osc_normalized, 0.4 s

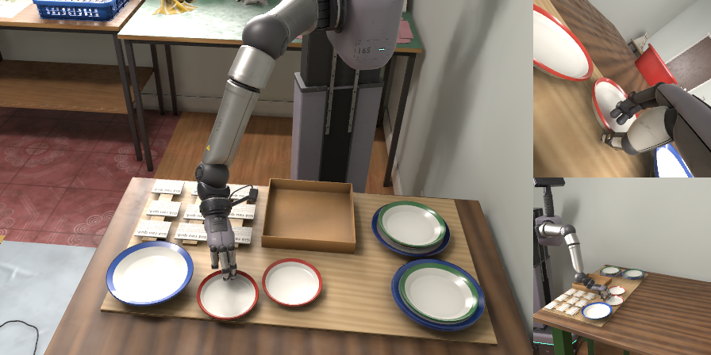R 567 -415 29, 34 0 -94, 94 -1 34, 18, tips 13 22 105, 19 53 105, 6 53 105, -8 34 54. Base. Camera 1228 -450 796, -77 13 -62, 16 99 1

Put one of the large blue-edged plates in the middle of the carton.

[-0.095, -0.127, 0.244, 0.000, 0.000, 0.000, 0.63, 0.000, 0.000, 0.000, 0.000, 0.000, 0.000, 0.000, 0.000, 0.000, 0.000, 0.000, 0.000, 0.000, 0.000, 0.000]
